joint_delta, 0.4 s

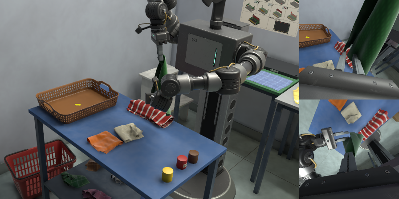R joints 140 1 -115 82 -59 57 35, 490 7 411, -5 17 -98, -58 -81 -10, 2. L joints 93 15 -100 64 -61 73 24, 516 18 228, -62 -68 -38, -74 67 0, 20. Torso joints 703. Base. Camera 1591 918 947, -67 -58 -47, -68 73 7

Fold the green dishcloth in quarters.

R500500500500500500500498 B500500500
